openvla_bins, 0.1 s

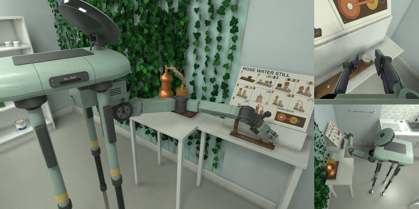R 619 164 1085, 74 47 48, 29 41 -86, 45. Base. Camera 724, -2 -90 -44

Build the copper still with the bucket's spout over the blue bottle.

131 133 132 129 130 128 95 128 128 128
